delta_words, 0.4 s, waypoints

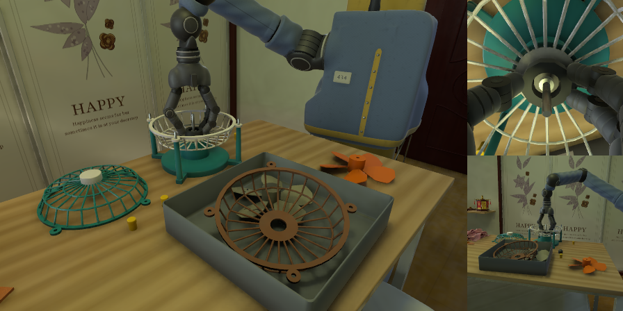R -116 276 780, 0 100 0, 93 0 36, 42, tips 0 -33 177, 15 30 178, -15 33 178. Base. Camera 384, 0 43 90, 100 1 0

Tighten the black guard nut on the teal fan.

R right 2 up 1 near 1 cw 45 close 15t500515495i500492498m500489497 B500500500
